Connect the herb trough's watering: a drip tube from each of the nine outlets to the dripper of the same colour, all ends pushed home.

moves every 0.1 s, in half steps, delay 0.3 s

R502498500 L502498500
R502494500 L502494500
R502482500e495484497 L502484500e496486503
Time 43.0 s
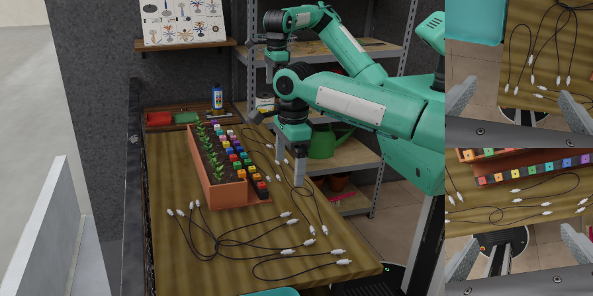C526 R544595556501600500479500598110e597546632 L538608437500600500479500598110e613566382

R504468499e495468497 L504468499e496470501
R504454499e497456496 L504452499e496458501
R504444501e499454494 L504444499e497456505
R502448500e497456495 L502448500e497458505
R502456500e495458497 L502456502e496460503
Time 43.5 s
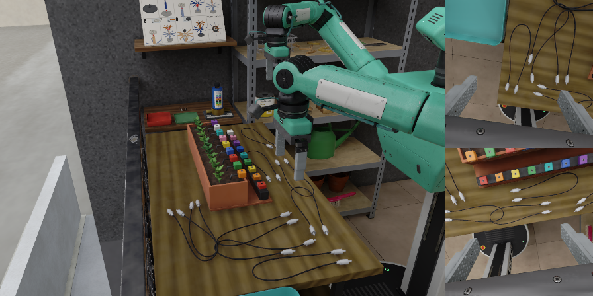C526 R544590556501600500479500598110e597543632 L538604437500600500479500598110e613563382

R502458500e495458497 L502458502e496460503
R502458500e497458496 L502458500e496460503
R504458499e495458497 L502458500e496462501
R504458499e495458497 L504458499e496460501
R504456501e495458497 L504456499e496460503
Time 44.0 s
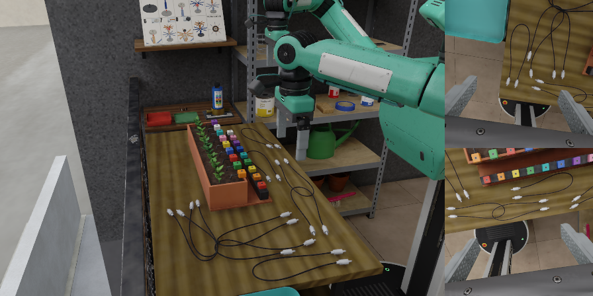C526 R544578556501600500479500598110e598532632 L538591437500600500479500598110e613551382

R502458502e495458497 L502458500e496460503
R502468500e494462499 L502468500e496464501
R502484500e494476499 Le496478501
hold
L502500500
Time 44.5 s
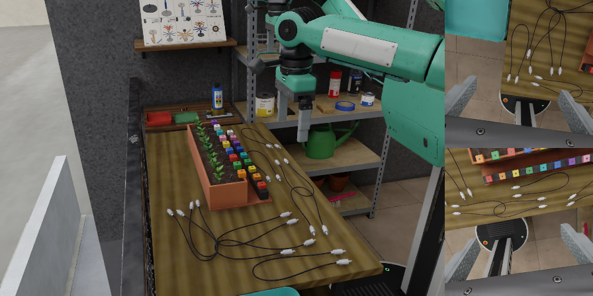C526 R544567556501600500479500598110e598521632 L538580437500600500479500598110e613540382

hold
hold
hold
hold
R504498499498504500500
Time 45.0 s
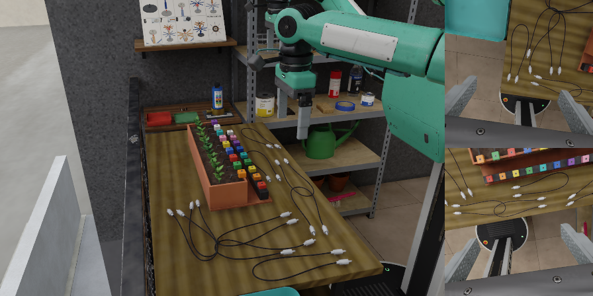C526 R544566556501600500479500598110e597518632 L538580437500600500479500598110e613537382

R506498501494510499500
R509498502491516498500
R511496504489520496500e512500510
R511496504485526495500e519500513
R513496504482532493500e522502518
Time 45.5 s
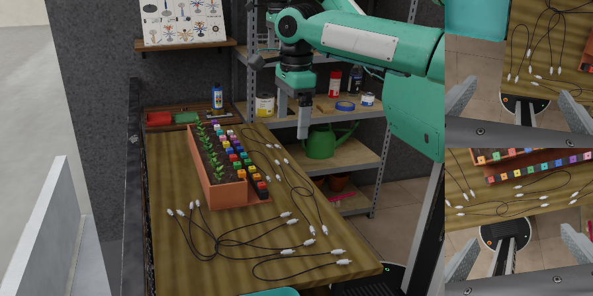C526 R545566556501600497483503599110e598518633 L538580437500600500479500598110e613537382

R515494503480538490500e521508522
R515492501475542489500e526510527
R515490501471548486500e531512531
R515488501468552482500e533516532
R514484499465556477500e535520534
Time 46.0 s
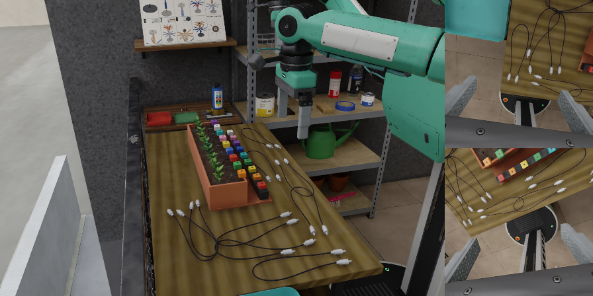C526 R547566557505598481512518598110e603519638 L538580437500600500479500598110e613537382

R514480497462560471500e536524536
R512474498460564465500e536528538
R510470498457566460500e537534540
R505466497452566455500e536540538
R502462500448566445500e536544538
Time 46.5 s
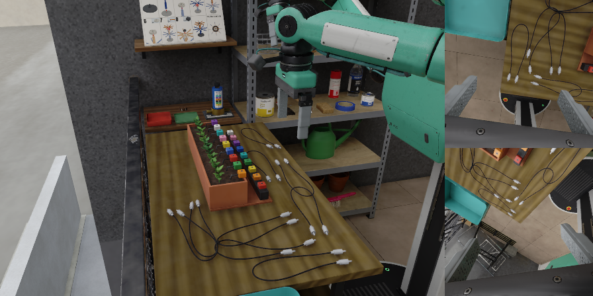C526 R550562556506586449562537569110e613524647 L538580437500600500479500598110e613537382

R496458503445564438500e532550536
R491452506441560432500e528554535
R487452509440556424500e523560534
R482452514436550415500e518564531
R475454517432544408500e514568528
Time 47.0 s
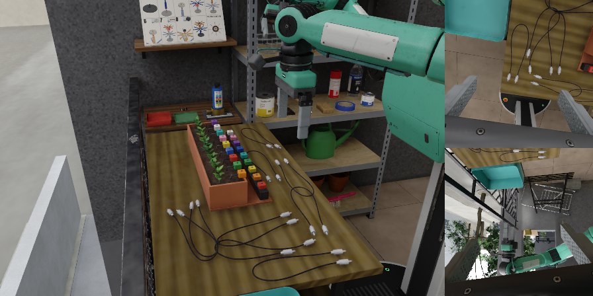C526 R550553557498552415599511505110e624535658 L538580437500600500479500598110e613537382

R469458520429536402500e507572525
R464464524428528396500e498576521
R460474524427520392500e493578518
R458484523426512388500e486576511
R456496515424502387500e479578508
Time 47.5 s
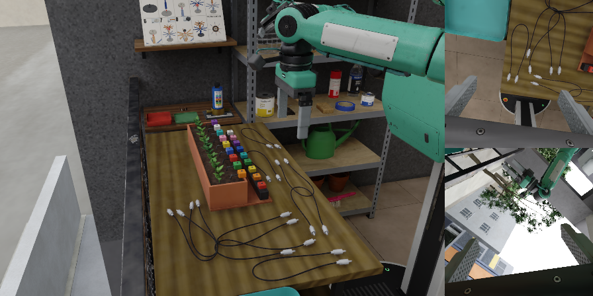C526 R543541561482502402570430485110e629553666 L538580437500600500479500598110e613537382

R454510505424494385500e470576504
R452524495426488384500e463570499
R450536486428482384500e456570493
R445546480431482381500e451564489
R437554482433486381500e450552486
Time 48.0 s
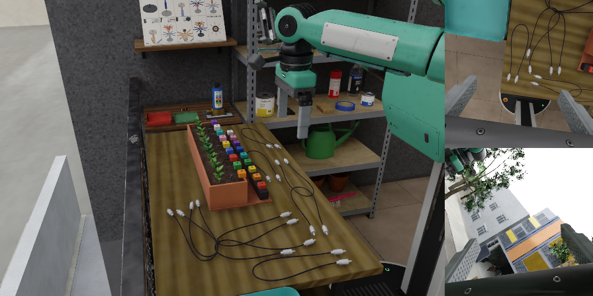C526 R530540565459469414475413543110e626572669 L538580437500600500479500598110e613537382

R429564492436494376500
R428582498440500373500
R439592500445506377500e460536482
R456602497450508382500
R475602489452508383500
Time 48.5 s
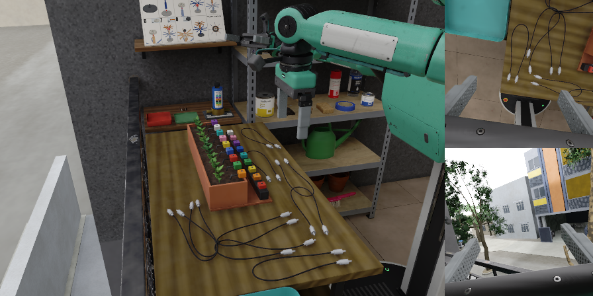C526 R512555562435478428424516563110e615586666 L538580437500600500479500598110e613537382

R496600482457508388500
R516596476464508393500
R531590473469508398500
R544578475475508405500
R554566477480508410500
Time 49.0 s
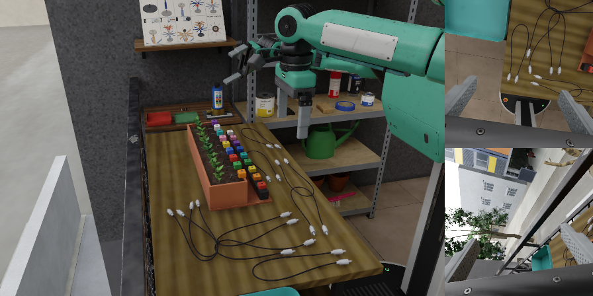C526 R504582560430524432493591540110e606594662 L538580437500600500479500598110e613537382

R559554480487506415500
R564546483490504420500e474520481
R562534485494504430500e476524480
R563528487497502435500e478524482
R560518492501502443500e480518484
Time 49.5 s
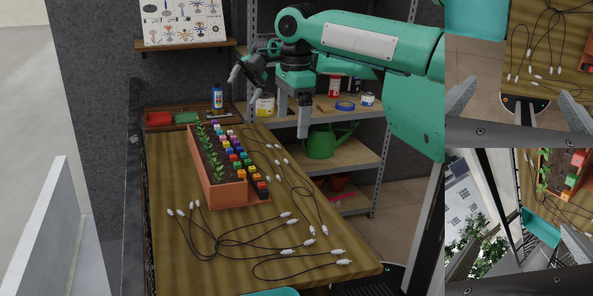C526 R516600554461558428568571521110e599598658 L538580437500600500479500598110e613537382

R558512494502500449500e483516485
R553508498503500456500e485514487
R547506499503498463500e485514487
R539502500504498469500e488510490
R531500500503498475500e488508490
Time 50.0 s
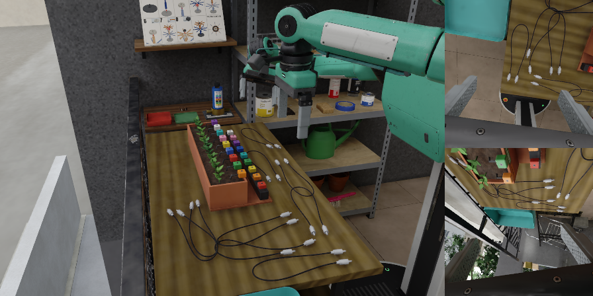C526 R532606552495569428595526518110e595602654 L538580437500600500479500598110e613537382

R524498499502500481500e490508490
R518498500502500487500
R510498500
R506500499502498498500
hold
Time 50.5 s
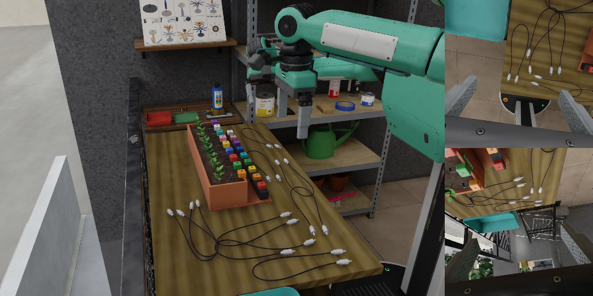C526 R540607552512570430598502519110e593604653 L538579437500600500479500598110e613537382

hold
hold
R502496500
R502498500500500502460
R502514500500502502460
R504538499500506500460
